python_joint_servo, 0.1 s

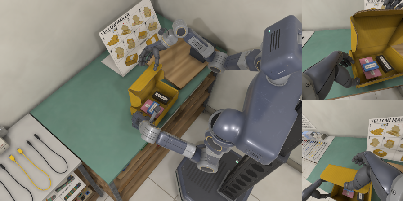R joints 8 50 -26 85 46 -88 53, 558 15 1050, -21 71 -68, 96 2 -27, 75, tips 15 2 124, 21 92 125, 4 92 125, -13 93 121, -27 91 108. L joints -9 3 29 109 35 -82 3, 450 176 873, 1 -58 -82, -99 -10 5, 50, tips 15 -14 124, 21 -79 126, 4 -79 125, -12 -80 122, -27 -82 109. Torso joints 590. Base. Camera 58 666 2039, 31 -43 -85, -81 -59 0
right.servo_j([0.145, 0.881, -0.455, 1.488, 0.796, -1.538, 0.933])
right.gripper.move(0.075)
right.move_thumb(0.015, 0.002, 0.124)
right.move_index(0.021, 0.092, 0.125)
right.move_middle(0.004, 0.092, 0.125)
right.move_ring(-0.013, 0.093, 0.121)
right.move_little(-0.027, 0.091, 0.108)
left.servo_j([-0.161, 0.061, 0.506, 1.899, 0.604, -1.427, 0.046])
left.gripper.move(0.050)
left.move_thumb(0.015, -0.014, 0.124)
left.move_index(0.021, -0.079, 0.126)
left.move_middle(0.004, -0.079, 0.125)
left.move_ring(-0.012, -0.080, 0.122)
left.move_little(-0.027, -0.082, 0.109)
torso.move(0.590)
base.move(0.000, 0.000, 0.000)

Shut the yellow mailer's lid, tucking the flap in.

right.servo_j([0.123, 0.885, -0.461, 1.478, 0.784, -1.523, 0.945])
right.move_little(-0.028, 0.094, 0.107)
left.servo_j([-0.167, 0.068, 0.499, 1.873, 0.585, -1.437, 0.052])
left.gripper.move(0.054)
left.move_thumb(0.016, -0.014, 0.124)
left.move_index(0.020, -0.086, 0.126)
left.move_ring(-0.012, -0.080, 0.121)
left.move_little(-0.027, -0.083, 0.109)
